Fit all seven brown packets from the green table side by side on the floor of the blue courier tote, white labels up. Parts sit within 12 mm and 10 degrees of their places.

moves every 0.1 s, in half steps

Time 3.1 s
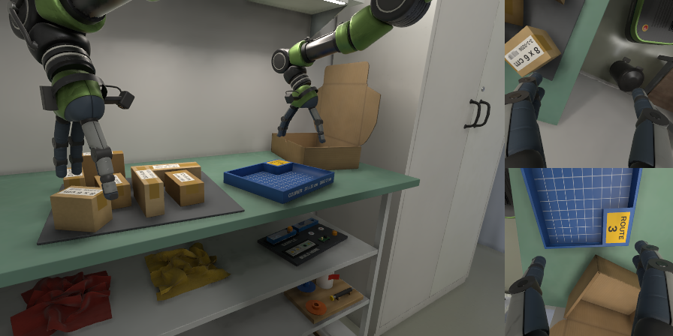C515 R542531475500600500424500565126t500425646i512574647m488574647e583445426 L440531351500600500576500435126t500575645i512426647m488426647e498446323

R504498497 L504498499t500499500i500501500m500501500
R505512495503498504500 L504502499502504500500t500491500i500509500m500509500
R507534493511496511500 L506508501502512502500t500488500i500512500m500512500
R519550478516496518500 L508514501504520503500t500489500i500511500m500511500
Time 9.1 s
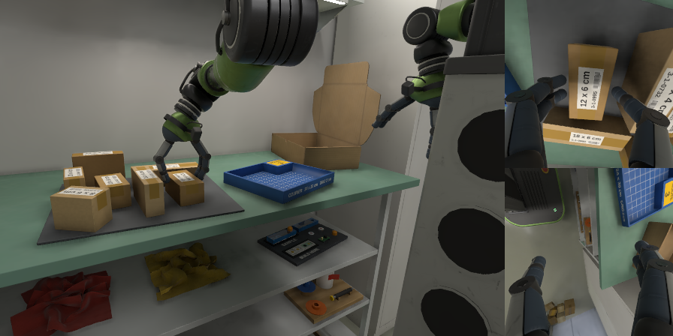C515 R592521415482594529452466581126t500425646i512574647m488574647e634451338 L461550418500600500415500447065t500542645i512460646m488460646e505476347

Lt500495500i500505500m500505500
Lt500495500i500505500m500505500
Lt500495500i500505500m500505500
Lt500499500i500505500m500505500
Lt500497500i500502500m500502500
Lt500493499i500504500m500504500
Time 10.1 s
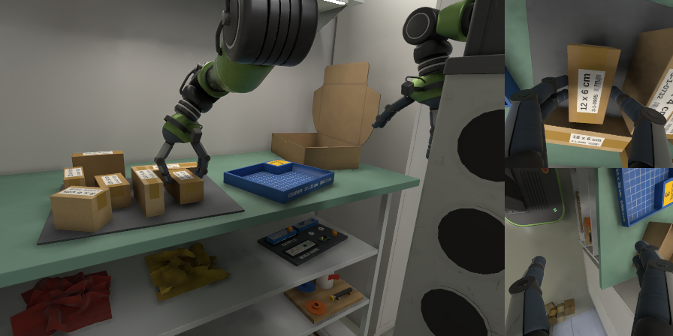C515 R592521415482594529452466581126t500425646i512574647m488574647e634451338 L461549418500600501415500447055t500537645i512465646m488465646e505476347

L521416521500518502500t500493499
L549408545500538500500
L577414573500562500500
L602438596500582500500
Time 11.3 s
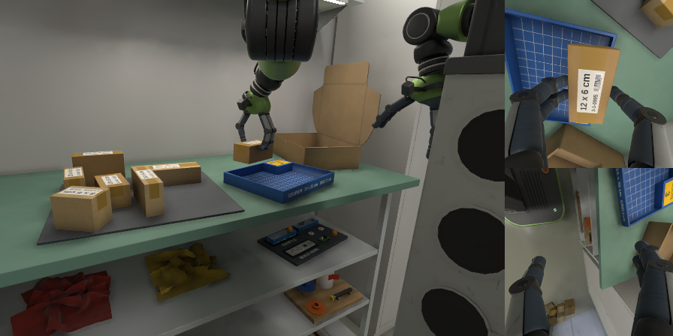C515 R592521415482594529452466581126t500425646i512574647m488574647e634451338 L506536459499600499423500564055t500537645i512465646m488465646e511473362

L527524524
hold
hold
hold
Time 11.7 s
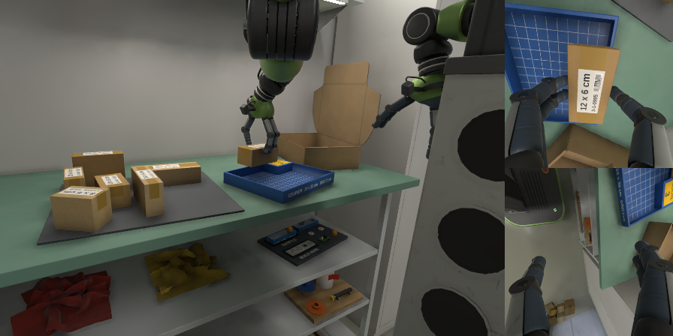C515 R592521415482594529452466581126t500425646i512574647m488574647e634451338 L508539462500600500427500568055t500537645i512465646m488465646e511473364

L500500498
L500502498
L500514498500500498500
L503528496
L502540498
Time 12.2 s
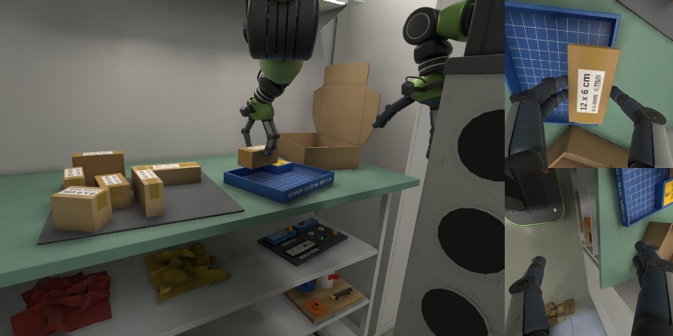C515 R592521415482594529452466581126t500425646i512574647m488574647e634451338 L508541461501600500427500569055t500537645i512465646m488465646e511473364

L500544498500500498500
L500542502
L500536502
L499530504
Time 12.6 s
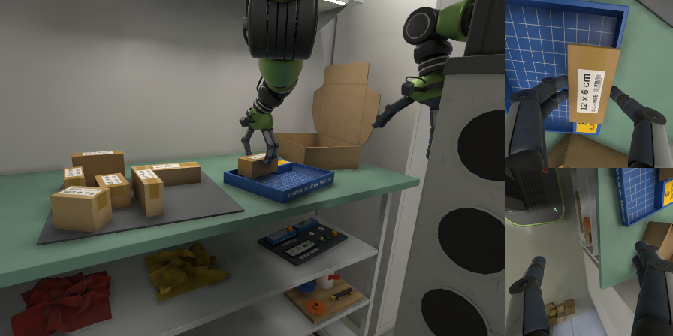C515 R592521415482594529452466581126t500425646i512574647m488574647e634451338 L508548462501600500427501569055t500537645i512465646m488465646e511472366

L499522504
hold
L500506500
hold
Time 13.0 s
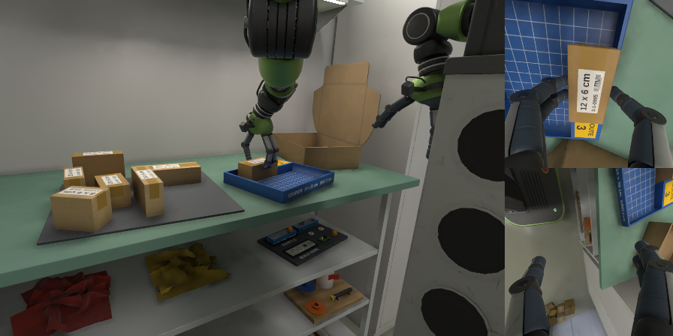C515 R592521415482594529452466581126t500425646i512574647m488574647e634451338 L508551463501600500427501568055t500537645i512465646m488465646e512472368

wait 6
L501502496t500497500i500503500m500503500
Lt500501500i500501500m500501500
Lt500502500i500498500m500498500
L498498498t500503500i500497500m500497500
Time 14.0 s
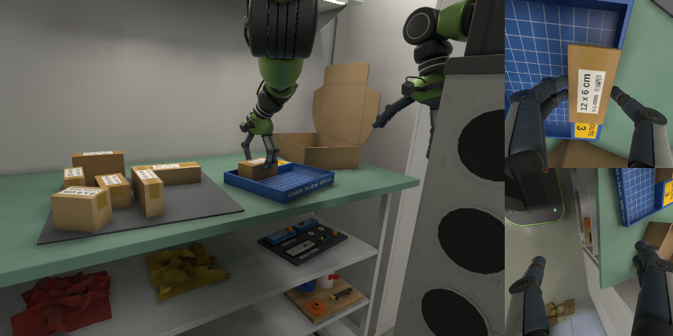C515 R592521415482594529452466581126t500425646i512574647m488574647e634451338 L508551462501600500427501569057t500539645i512464646m488464646e512472368

L498482498t500503500i500496500m500496500
L495460495t500507500i500492500m500492500
L482434482500496500500t500515500i500484500m500484500
L465416463500492500500t500519500i500480500m500480500
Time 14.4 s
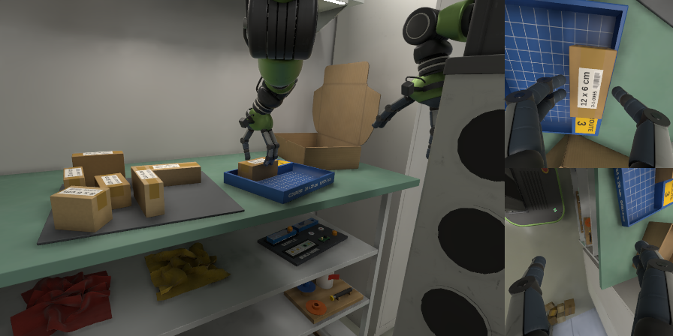C515 R592521415482594529452466581126t500425646i512574647m488574647e634451338 L508546462501600500427501568073t500546646i512456647m488456647e511472365

L436420433500486500500
L412434406500480500500
L392460387500476502500
L383478378500474502500
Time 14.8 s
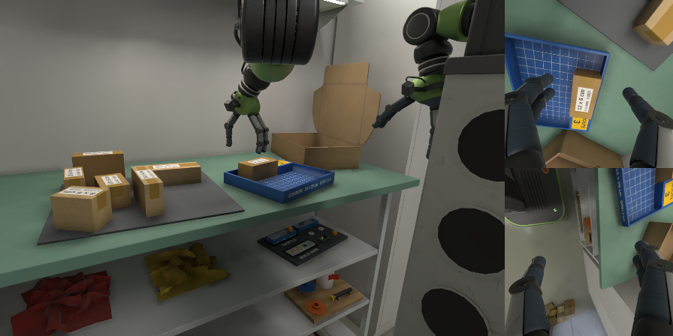C515 R592521415482594529452466581126t500425646i512574647m488574647e634451338 L495535449501600501421501561102t500560645i512441647m488441647e508475352

L379490375498472502500
L380496373498472502500
L380498373498472502500
L380500373500474502500
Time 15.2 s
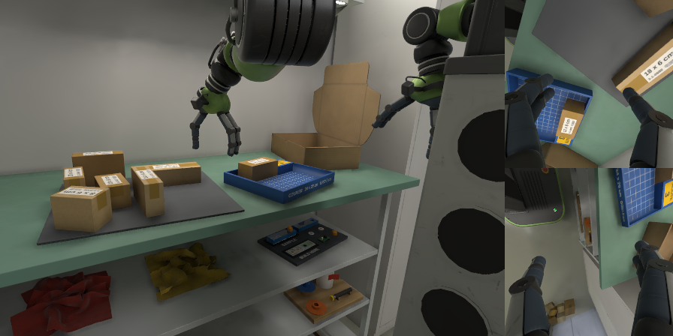C515 R592521415482594529452466581126t500425646i512574647m488574647e634451338 L475534430501600500412501548102t500560645i512441647m488441647e509476337

L379500375500472502500
L379500375500472502500
L379500375500472502500
L379500375500472502500
